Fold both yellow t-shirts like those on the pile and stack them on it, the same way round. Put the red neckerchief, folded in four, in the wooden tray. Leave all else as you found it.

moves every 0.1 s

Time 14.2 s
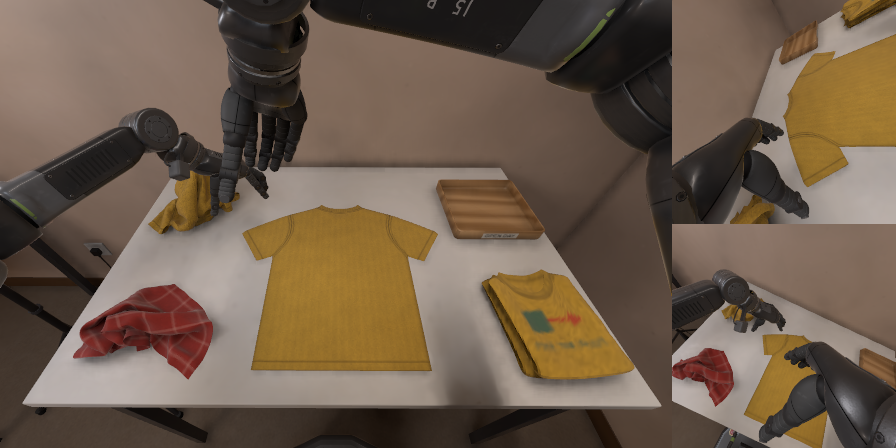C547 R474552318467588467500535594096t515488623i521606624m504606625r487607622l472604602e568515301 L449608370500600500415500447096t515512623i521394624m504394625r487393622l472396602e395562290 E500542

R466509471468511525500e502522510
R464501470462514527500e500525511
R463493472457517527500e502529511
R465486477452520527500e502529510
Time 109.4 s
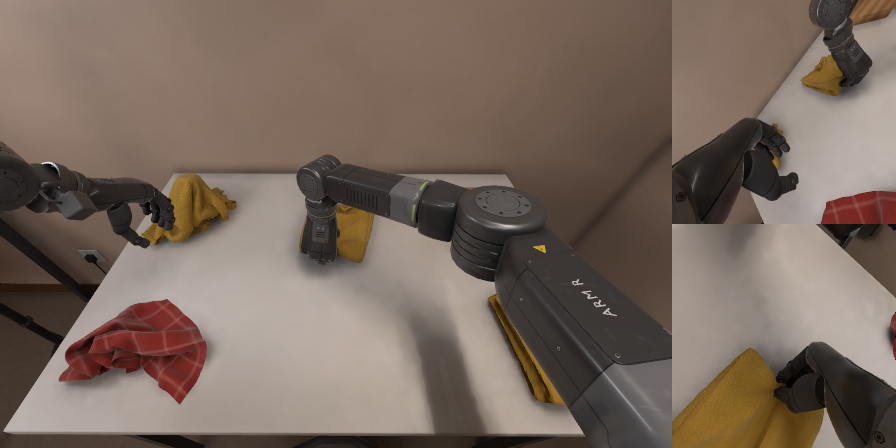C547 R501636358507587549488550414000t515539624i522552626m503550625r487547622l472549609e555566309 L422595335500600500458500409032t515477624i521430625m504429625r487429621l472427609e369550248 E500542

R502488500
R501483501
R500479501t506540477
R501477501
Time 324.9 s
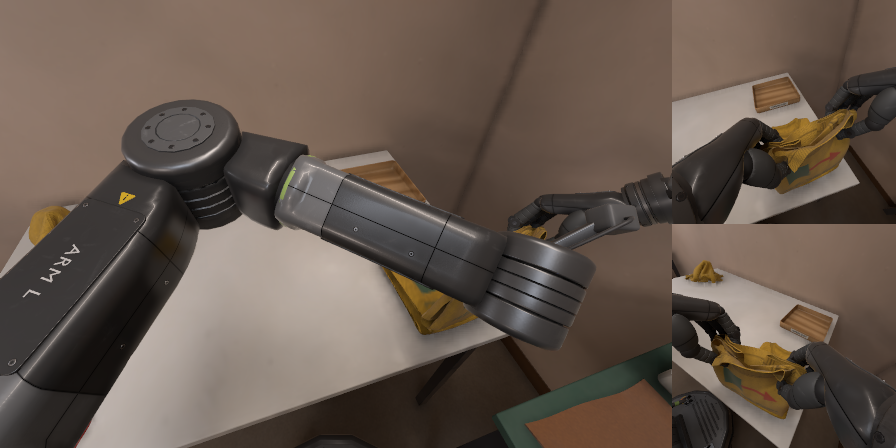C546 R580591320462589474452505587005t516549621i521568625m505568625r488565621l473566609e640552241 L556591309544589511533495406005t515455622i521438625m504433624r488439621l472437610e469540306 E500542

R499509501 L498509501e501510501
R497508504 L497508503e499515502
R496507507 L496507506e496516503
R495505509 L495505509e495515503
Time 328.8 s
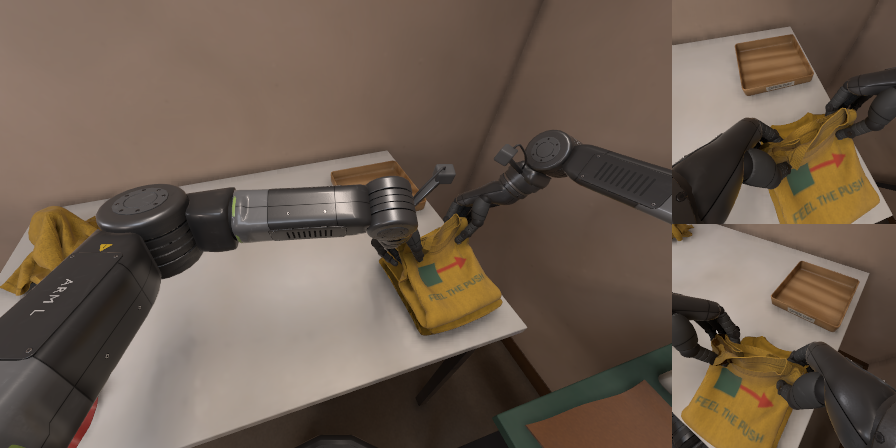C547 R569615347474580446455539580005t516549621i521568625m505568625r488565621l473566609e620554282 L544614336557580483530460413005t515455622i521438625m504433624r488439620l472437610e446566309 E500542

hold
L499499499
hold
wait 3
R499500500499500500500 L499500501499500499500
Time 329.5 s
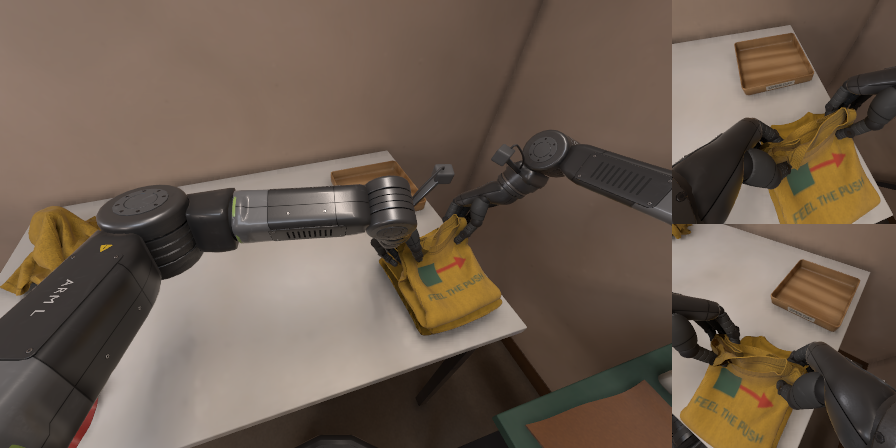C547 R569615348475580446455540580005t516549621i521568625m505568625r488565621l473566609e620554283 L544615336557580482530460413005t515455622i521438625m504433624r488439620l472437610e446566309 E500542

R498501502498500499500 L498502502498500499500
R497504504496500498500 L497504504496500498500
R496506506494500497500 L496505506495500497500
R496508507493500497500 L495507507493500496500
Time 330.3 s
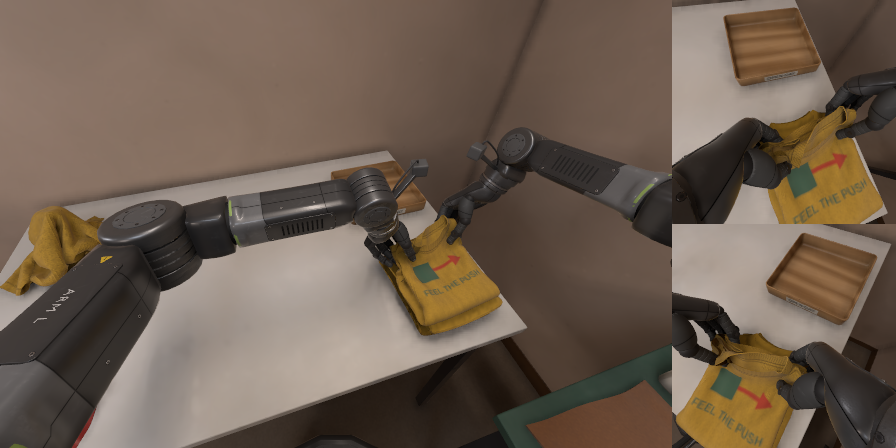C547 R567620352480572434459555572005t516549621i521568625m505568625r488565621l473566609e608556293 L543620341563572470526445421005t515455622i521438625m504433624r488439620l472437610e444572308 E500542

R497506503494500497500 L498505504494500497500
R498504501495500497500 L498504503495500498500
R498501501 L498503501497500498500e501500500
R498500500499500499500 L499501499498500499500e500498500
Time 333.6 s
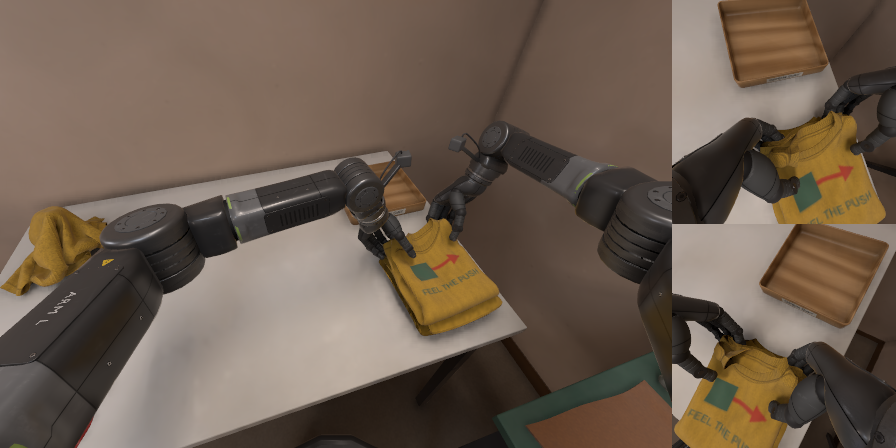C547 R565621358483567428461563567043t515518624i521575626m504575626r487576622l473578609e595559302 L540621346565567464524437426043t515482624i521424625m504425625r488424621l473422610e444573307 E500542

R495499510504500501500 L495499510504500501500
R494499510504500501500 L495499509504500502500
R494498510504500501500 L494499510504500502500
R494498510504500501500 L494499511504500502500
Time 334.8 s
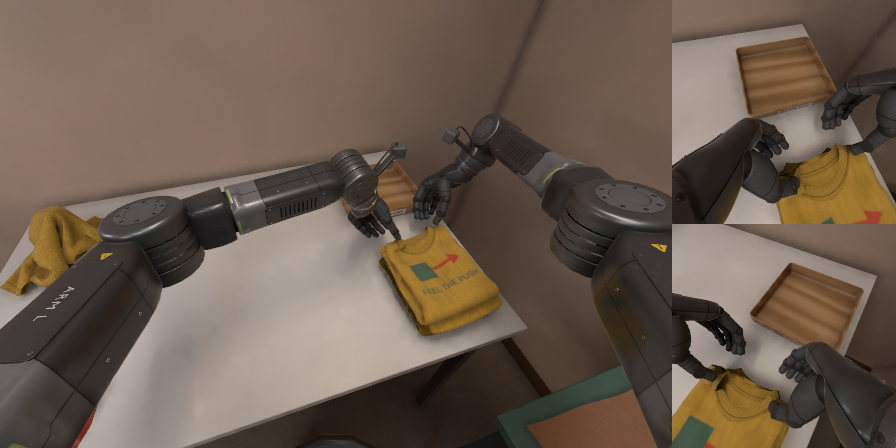C547 R559621372477578442456545578043t515518624i521575626m504575626r487576622l473578609e584562305 L534621361559578478529455416043t515482624i521424625m504425625r488424621l473422610e445570308 E500542

R495496508505500502500 L496495508505500502500
R495493506505500502500 L496493507505500502500e501492502
R495490505505500502500 L496491507505500502500
R497489505505500502500 L496490505505500502500
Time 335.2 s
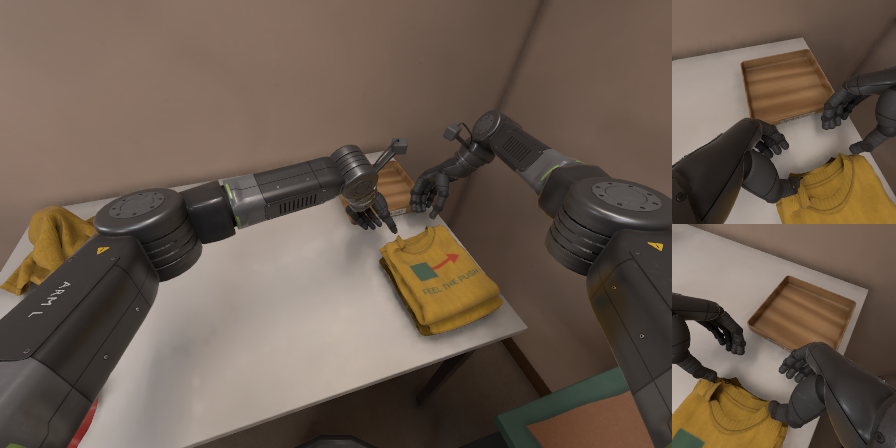C547 R557619376475581447455539580043t515518624i521575626m504575626r487576622l473578609e583561306 L533619365556581484530462413043t515482624i521424625m504425625r488424621l473422610e445567308 E500542

R497489503504500502500 L497490504504500502500
R497491502503500502500 L497491503503500501500
R498493501502500501500 L498493502502500501500
hold
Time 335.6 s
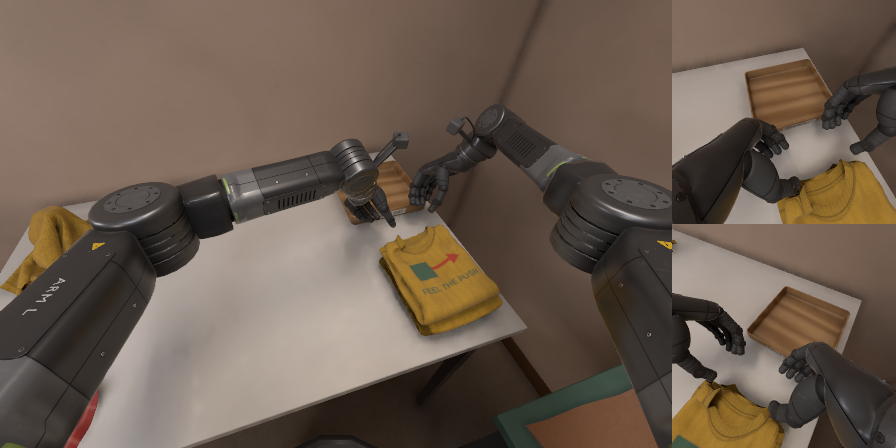C547 R556616378473583451454534582043t515518624i521575626m504575626r487576622l473578609e584560306 L532616367555583487531466411043t515482624i521424625m504425625r488424621l473422610e445565309 E500542

hold
hold
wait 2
R498498497
hold
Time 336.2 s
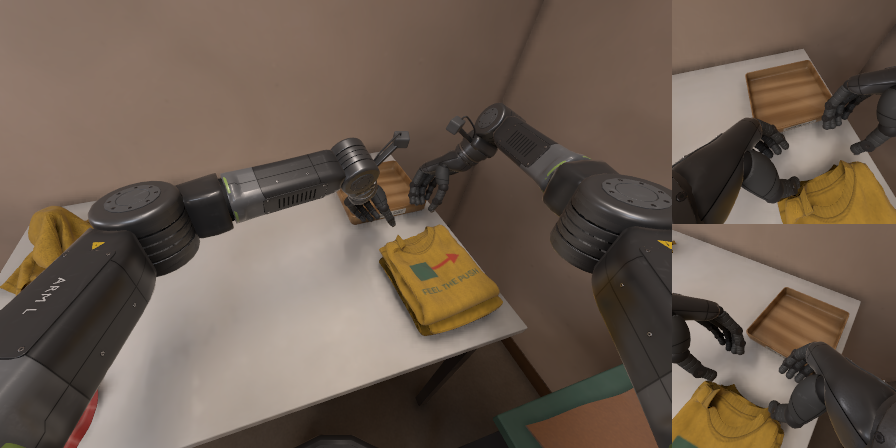C547 R556616378473583451454534582043t515518624i521575626m504575626r487576622l473578609e584560306 L532616367554583488531466411043t515482624i521424625m504425625r488424621l473422610e445565309 E500542

hold
hold
R497492496e504493499 L496492498
R495485495e509488496 L493485497
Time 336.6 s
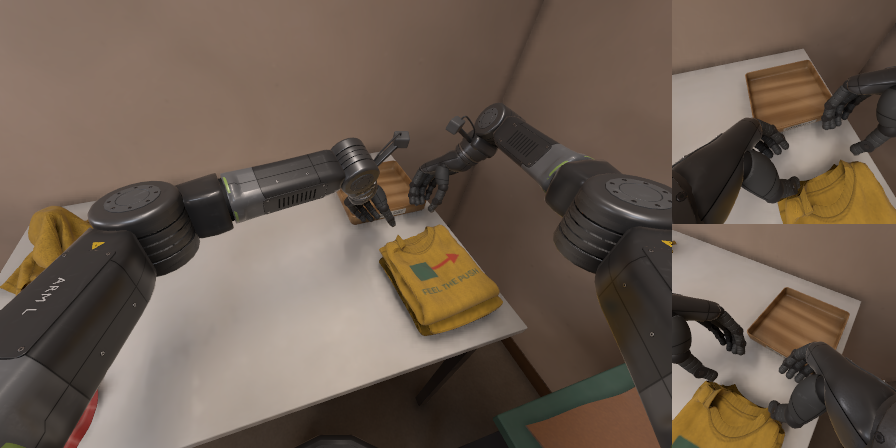C547 R556616378473583451454534582043t515518624i521575626m504575626r487576622l473578609e586559305 L532616367554583488531466411043t515482624i521424625m504425625r488424621l473422610e444565309 E500542

R493475494 L488475496
R489470492501501500500 L483470494
R487468491503502499500 L478469493502501501500
R485471491505503499500 L474472492504503503500
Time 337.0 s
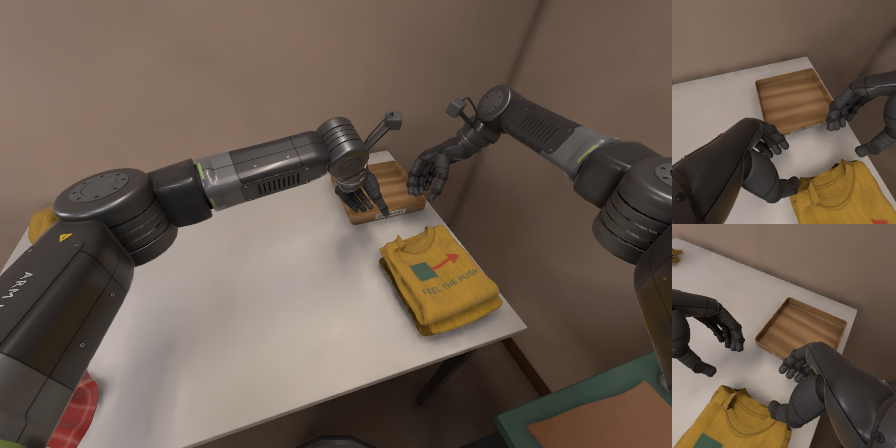C547 R552605375473584453455533583043t515518624i521575626m504575626r487576622l473578609e593552302 L526605365554583488531467411043t515482624i521424625m504425625r488424621l473422610e437560309 E500542

R483474491508504499500 L470475492507505506500e472482496
R483477490510505498500 L468477492508506507500
R483478490512505498500 L466479493509507508500
R482480490512505498500e516481488 L464480495509507508500
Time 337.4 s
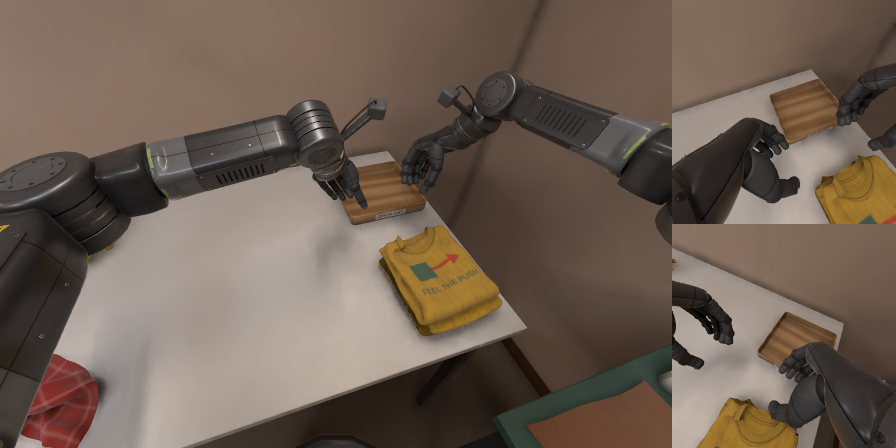C547 R547597373472589464460524589043t515518624i521575626m504575626r487576622l473578609e603545297 L515597362547588493527478406043t515482624i521424625m504425625r488424621l473422610e426553307 E500542

R482481491512505498500e512479489 L461481497509507508500
R482482491511506498500e509480490 L459483498508506507500
R481483491511506498500 L456484499508506508500
R481485490511506498500 L455485499509506508500e465491482
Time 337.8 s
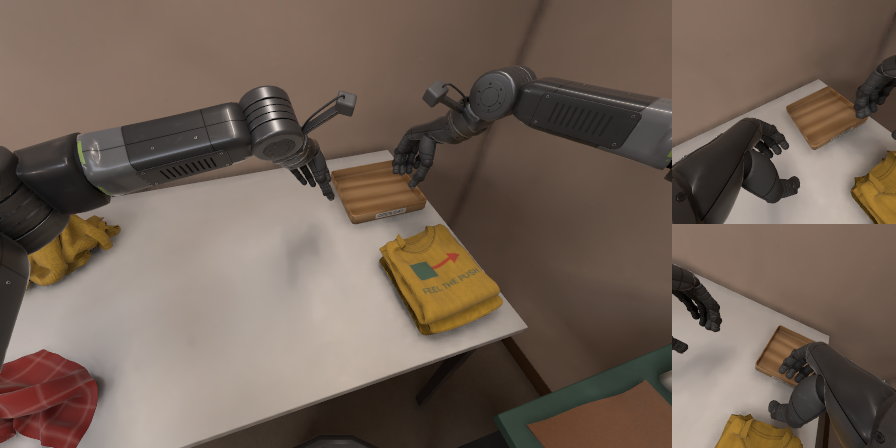C547 R540590370473594481468510594043t515518624i521575626m504575626r487576622l473578609e607536292 L499590362537593501520493402043t515482624i521424625m504425625r488424621l473422610e412549302 E500542

R481486490512505497500 L452486500509507508500e464491479
R481488490512505497500 L451488501509507507500e463495476
R480490491512505498500 L448491502509506507500e464497474
R480493491511506498500 L447493503508506507500
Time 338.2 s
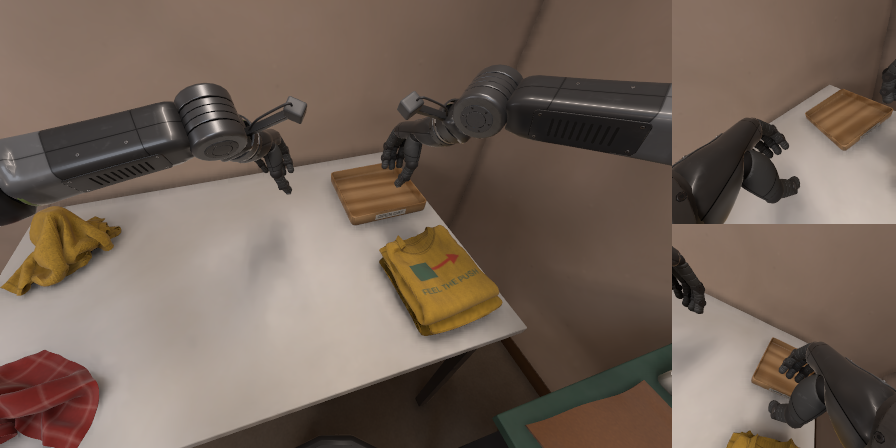C546 R532585368476597501476493597043t515518624i521575626m504575626r487576622l473578609e607529290 L477585363526596511510509401043t515482624i521424625m504425625r488424621l473422610e398547293 E500542

R482495492510505498500 L449494503508506507500
R485496493509504498500 L455495503507505506500
R488497495507503499500 L464498502505504505500
R492498496505503500500 L475499501504503503500
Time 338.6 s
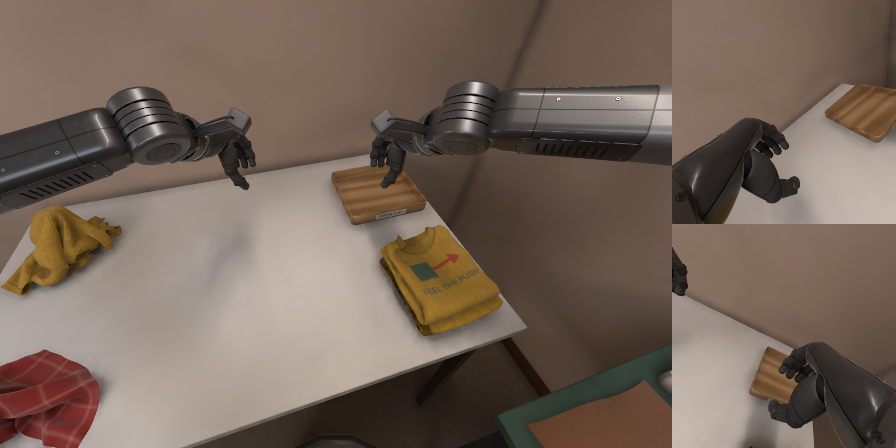C546 R526584366479597515482481597043t515518624i521575626m504575626r487576622l473578609e605526291 L458584365519596519501519402043t515482624i521424625m504425625r488424621l473422610e387548282 E500542

R497499497 L487499500502501502500
hold
R501499499
hold
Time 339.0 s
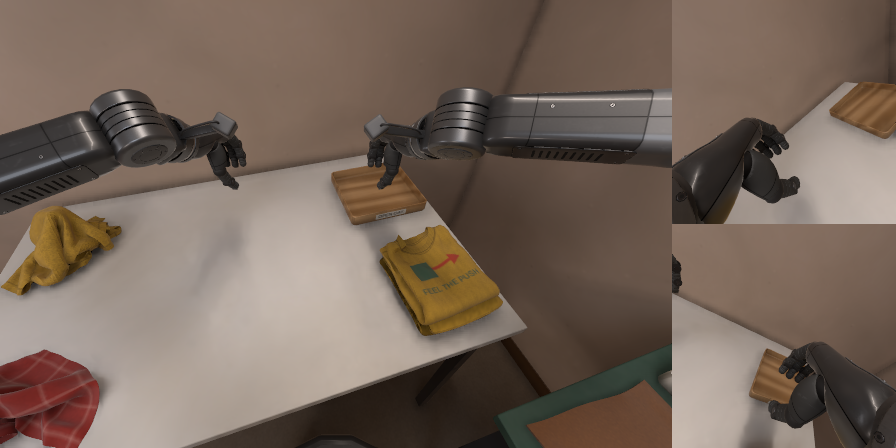C546 R524584365479596517483479596043t515518624i521575626m504575626r487576622l473578609e605527292 L454584365517596520500521402043t515482624i521424625m504425625r488424621l473422610e385548280 E500542

hold
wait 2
R501499500 L502498499
R502499500
hold
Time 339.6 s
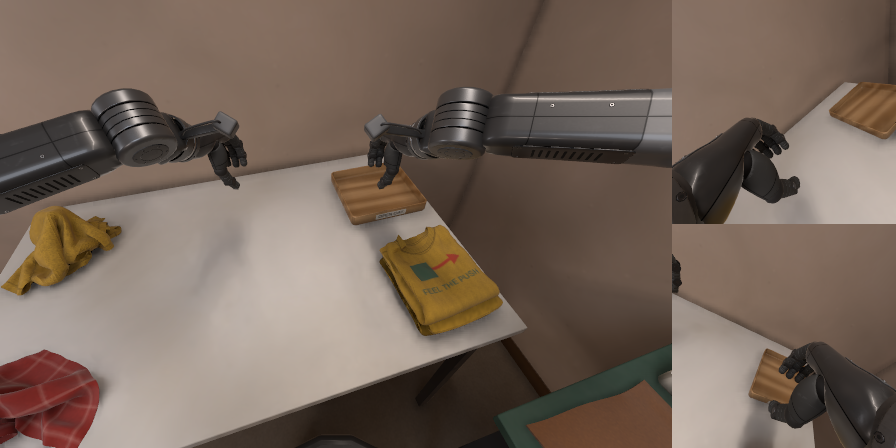C546 R525584365479596517483479596043t515518624i521575626m504575626r487576622l473578609e605527292 L455584365517596520500521402043t515482624i521424625m504425625r488424621l473422610e385548281 E500542

hold
hold
B500502501
B500509506
B499519512
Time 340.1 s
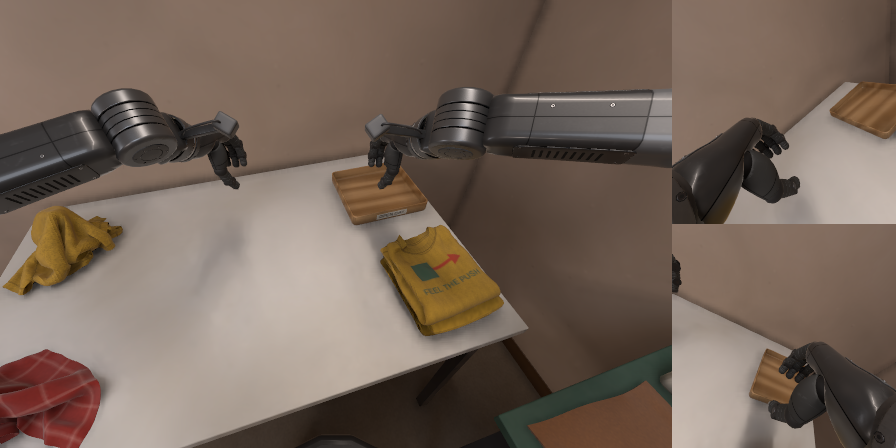C546 R524584365479596517483479596043t515518624i521575626m504575626r487576622l473578609e604527291 L454583365517596520500521402043t515482624i521424625m504425625r488424621l473422610e384548281 E500542

B498529519
L495500499 B497539525
B496547531
B495554536
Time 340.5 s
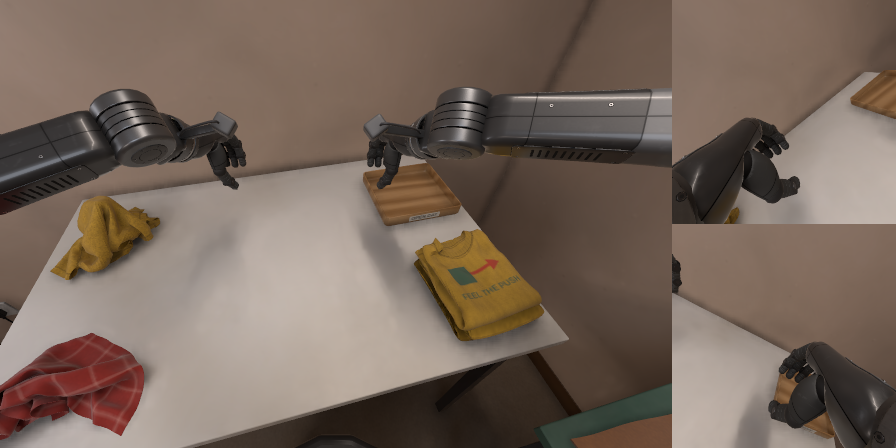C546 R524584365479596517483479596043t515518624i521575626m504575626r487576622l473578609e600527292 L454584365517596520500520402043t515482624i521424625m504425625r488424621l473422610e381548279 E500542

B494560540
B494564542
B494566543
B494567544
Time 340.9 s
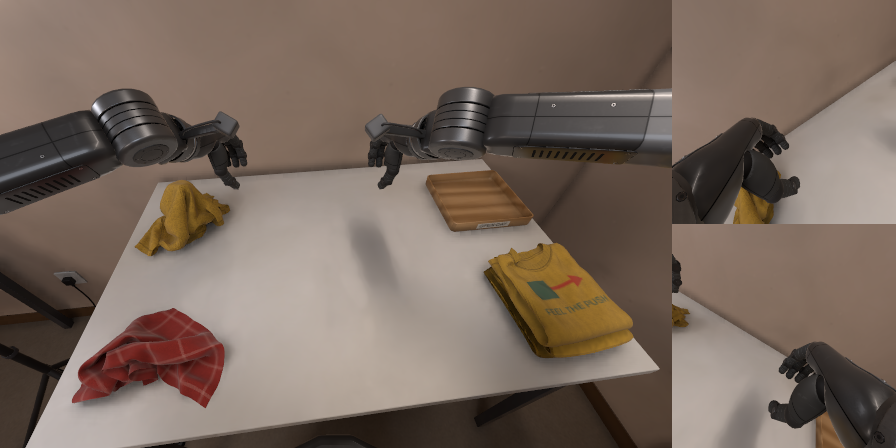C546 R525584365479596517483479596043t515518624i521575626m504575626r487576622l473578609e600527293 L454584365517596520500520402043t515482624i521424625m504425625r488424621l473422610e380548278 E500542

L499499499 B494565543
B494562541
B494559539
B495553535
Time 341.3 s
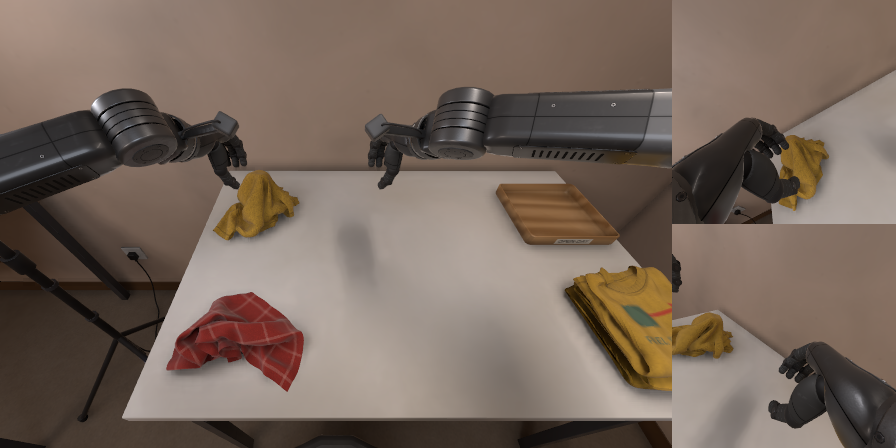C546 R525584365479596517483480596043t515518624i521575626m504575626r487576622l473578609e606527291 L455584365518596520500521402043t515482624i521424625m504425625r488424621l473422610e386548280 E500542

B496546530
B498537524
B498527518
B499518512
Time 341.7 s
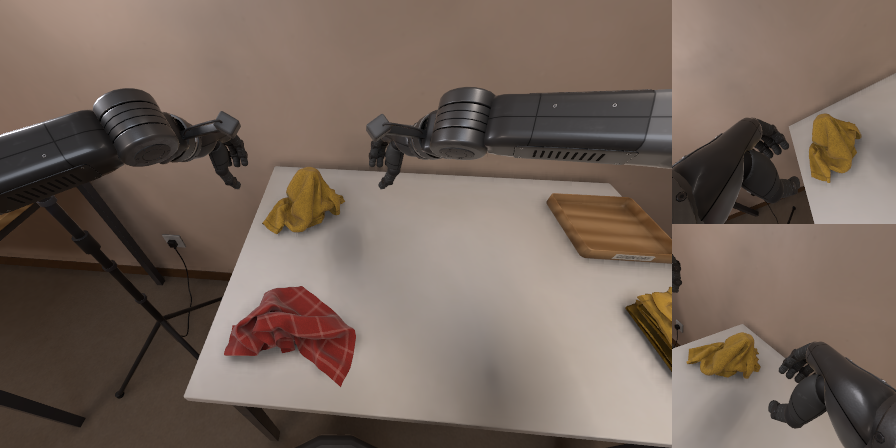C546 R526584365480596517483480596043t515518624i521575626m504575626r487576622l473578609e607527291 L455584366518596520500521402043t515482624i521424625m504425625r488424621l473422610e387548281 E500542

hold
hold
hold
hold
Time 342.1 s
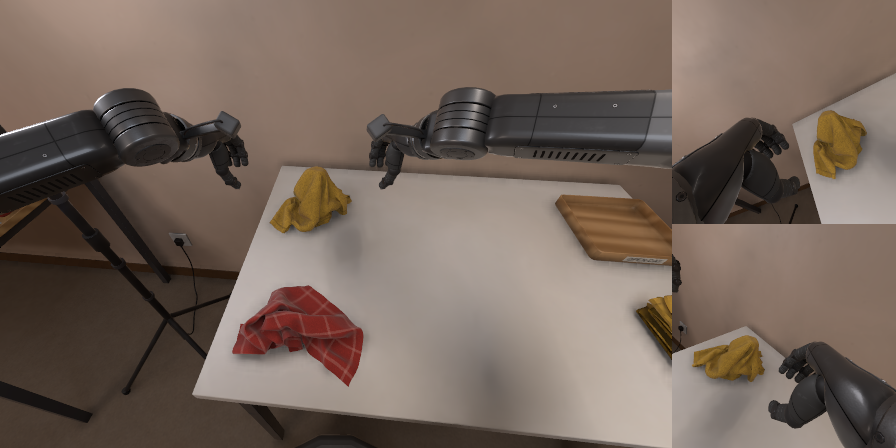C546 R525584365479596517483480596043t515518624i521575626m504575626r487576622l473578609e605527291 L455583366517596520500521402043t515482624i521424625m504425625r488424621l473422610e385548281 E500542

hold
hold
hold
hold
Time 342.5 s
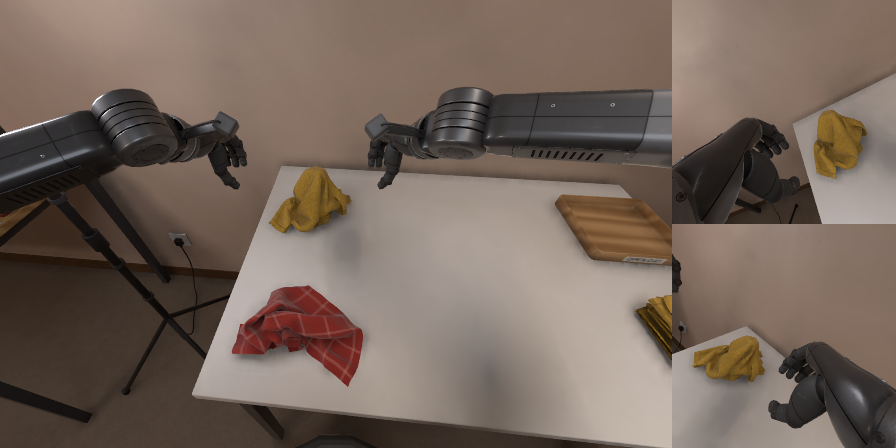C546 R525584365479596517483480596043t515518624i521575626m504575626r487576622l473578609e605527291 L455584366517596520500521402043t515482624i521424625m504425625r488424621l473422610e385548281 E500542

hold
R502501504 L501501503500501500500
R503504509 L501504507500503499500
R505509516500501500500 L502508513500504498500
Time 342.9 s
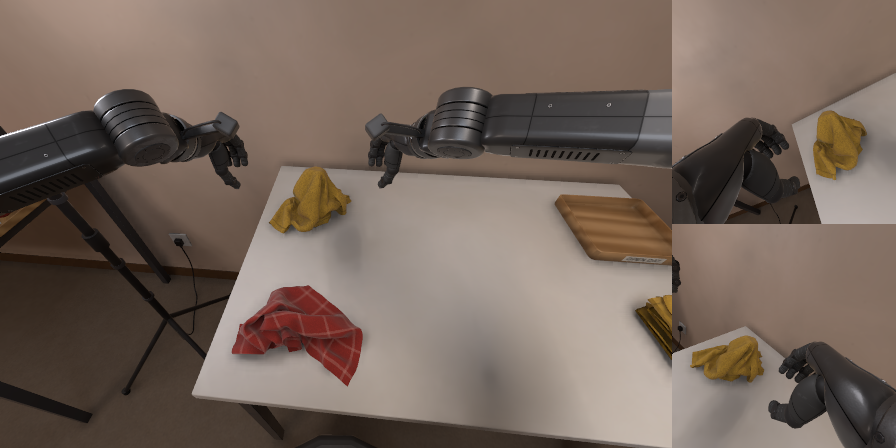C546 R525584367479596517483479596043t515518624i521575626m504575626r487576622l473578609e604527292 L455585367518596520498520402043t515482624i521424625m504425625r488424621l473422610e386549281 E500542

R506512522499502501500 L502511518500506498500
R507514528 L503514523500507498500
R508515532500502501500e488511511 L503516526500508497500
R509516533500502500500e485512513 L503517527500509497500
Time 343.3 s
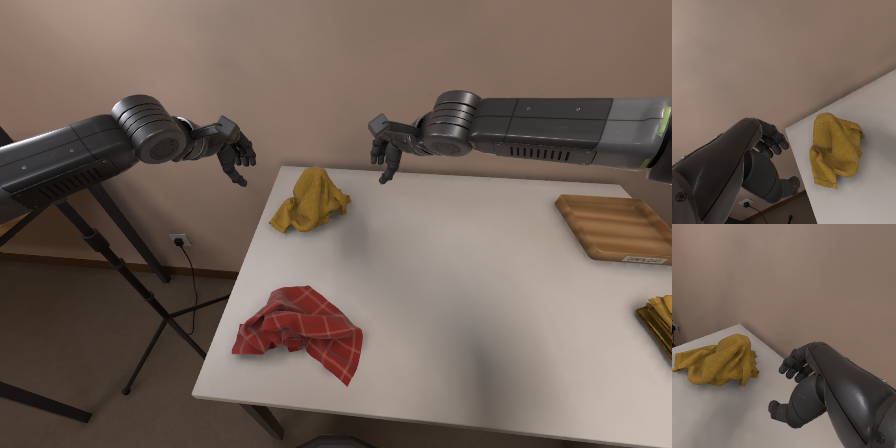C546 R528590378479596516486481597043t515518624i521575626m504575626r487576622l473578609e601532296 L456590376523596517490520403043t515482624i521424625m504425625r488424621l473422610e389552285 E500542

R509517533500502500500e484513512 L503517527500509497500
R509516533500502501500e483516513 L503516526500508497500
R510517532500502501500e482517513 L503516526500508496500
R509516532500502501500 L503515527500508496500
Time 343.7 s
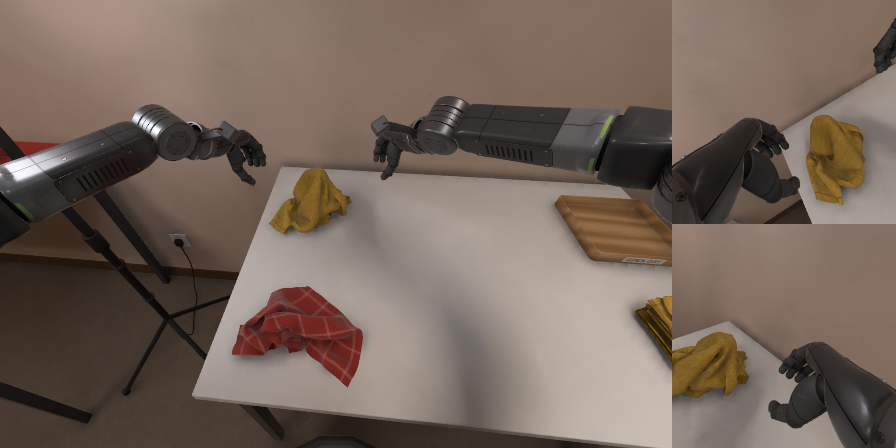C546 R531598392478596516488481598043t515518624i521575626m504575626r487576622l473578609e594538301 L457598387529595513479520404043t515482624i521424625m504425625r488424621l473422610e396556291 E500542

R509517532499502500500 L503517526500508497500
R508514530500502501500 L503514524501508498500
R507512526500502501500 L503513521501507498500
R506509519 L502509515500505498500
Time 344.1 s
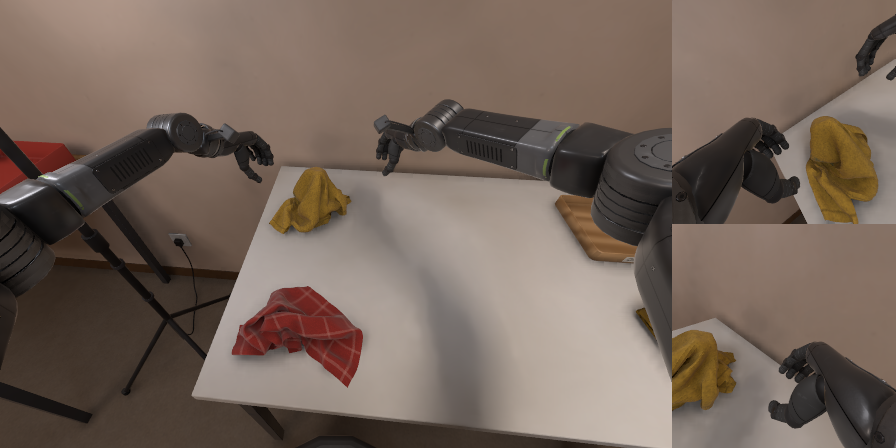C546 R534605404478596515491483598043t515518624i521575626m504575626r487576622l473578609e586547305 L458604397534593509469520407043t515482624i521424625m504425625r488424621l473422610e406563297 E500542

R504505513 L502505510500504499500
R503502506 L501502504
hold
R500499498
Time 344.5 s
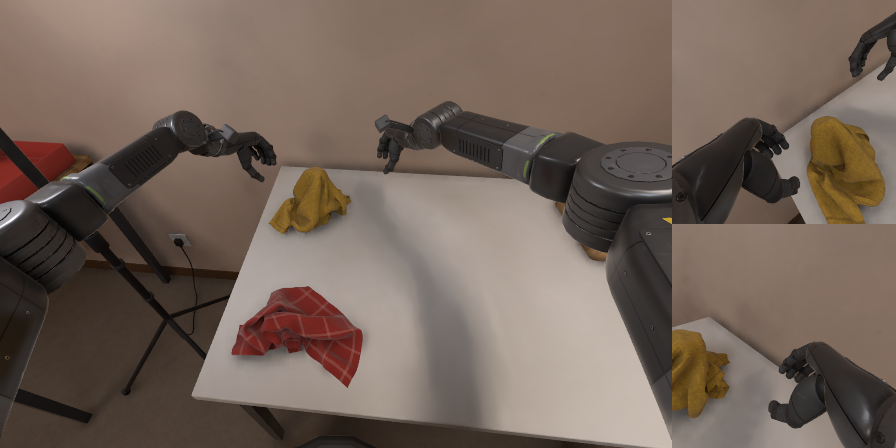C546 R535606408478596515491483598043t515518624i521575626m504575626r487576622l473578609e582550307 L459606400536593508466521408043t515482624i521424625m504425625r488424621l473422610e410565300 E500542

hold
hold
R503497496 L502501500500498500500
R505496493 L503503501500495501500
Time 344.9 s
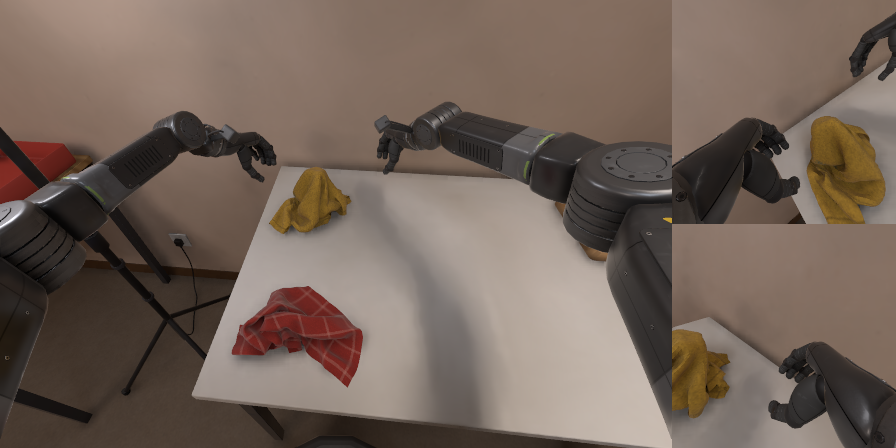C546 R535606408478596515491483598043t515518624i521575626m504575626r487576622l473578609e583550306 L459607400536593508467521408043t515482624i521424625m504425625r488424621l473422610e411565300 E500542

R509494488501500500500 L506506501499492502500
R511493484502500500500e520486492 L507508501498489503500
R514490481502499500500 L509512502497487504500
R515489479502499500500 L509513502497485505500e511489507
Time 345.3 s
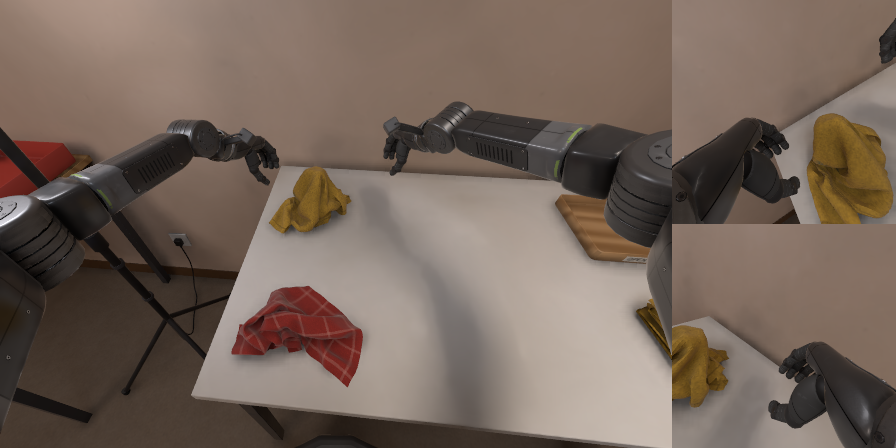C547 R539604403478596517491480598043t515518624i521575626m504575626r487576622l473578609e591544303 L461610401531595510479517404043t515482624i521424625m504425625r488424621l473422610e411563300 E500542

R516488478502499501500 L509515503497484505500e515489508
R515489477502499501500 L508514503498484505500
R515489476502499501500 L508516502497484505500
R515488476502499500500 L507515502497484505500
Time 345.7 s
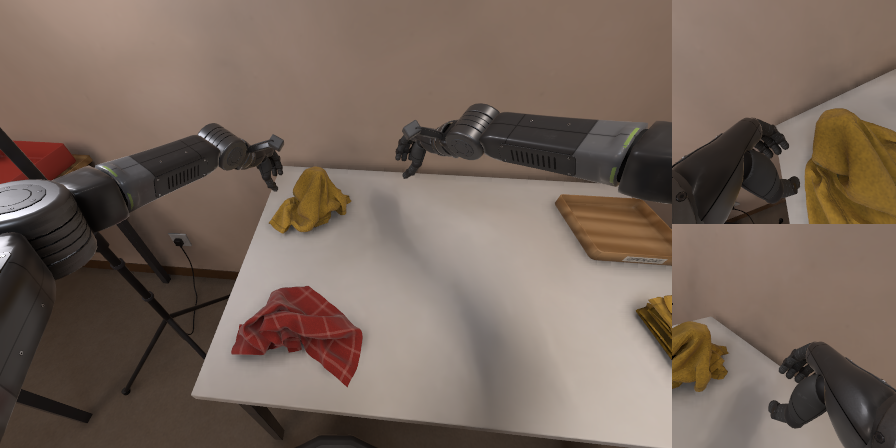C547 R546599394477595520490477597043t515518624i521575626m504575626r487576622l473578609e602540297 L464617403521597512500512401043t515482624i521424625m504425625r488424621l473422610e417560304 E500542

R515487477502499500500 L506515501498484504500
R515487477 L506515501498485504500
R515487477502499500500 L505516501498486504500
R515487477502499500500 L505515501498489503500
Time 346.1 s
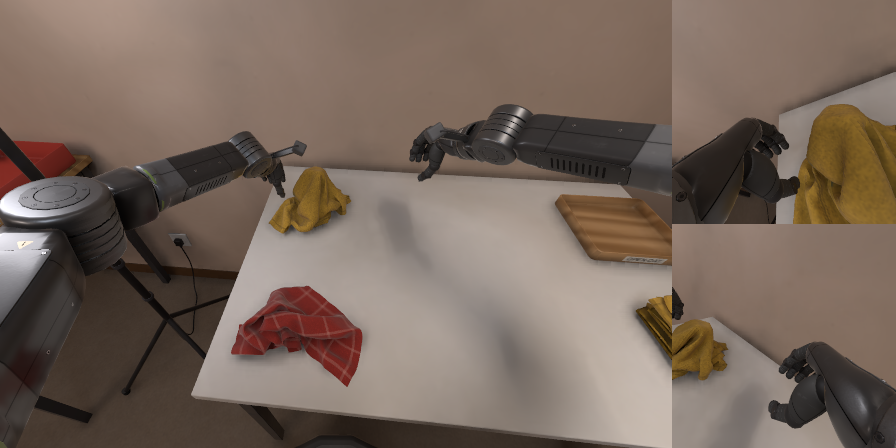C546 R552594385476595523489474596043t515518624i521575626m504575626r487576622l473578609e612538289 L466624404513598512520509403043t515482624i521424625m504425625r488424621l473422610e426561306 E500542

R515486477503498501500e521494478 L504516500499494502500
R515486476503498501500 L503516500
R514485476503498500500 L502516499
R514486476503499500500 L502516499
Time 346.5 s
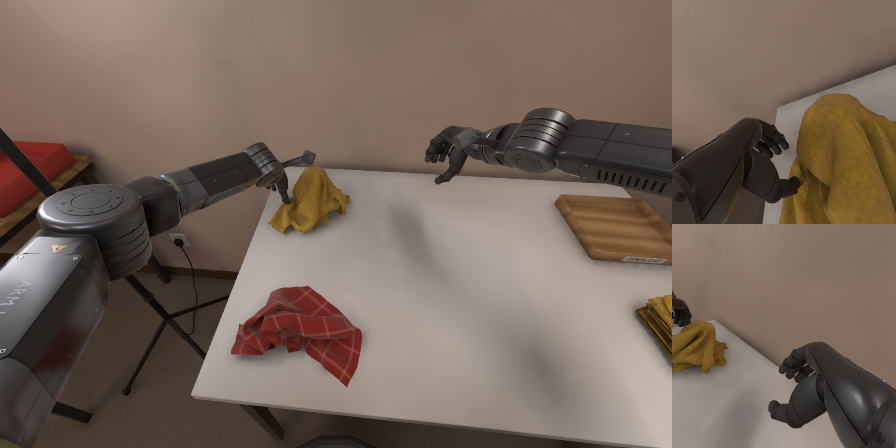C546 R557590378475593526488470595043t515518624i521575626m504575626r487576622l473578609e621537279 L467630405511599512525509404043t515482624i521424625m504425625r488424621l473422610e431565307 E500542

R513486478503499500500 L502515500
R511488481502499500500 L502513499
R508490485502499500500 L501509499
R505493489 L499506499
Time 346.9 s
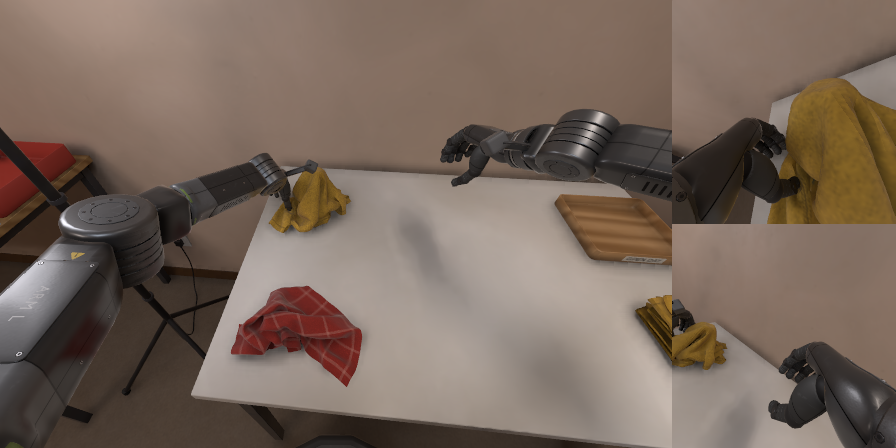C546 R563585369475592530486466593043t515518624i521575626m504575626r487576622l473578609e627538271 L468637405511599512525509404043t515482624i521424625m504425625r488424621l473422610e434569307 E500542

R502495494
Lt500499500
R499499499500499500500
hold
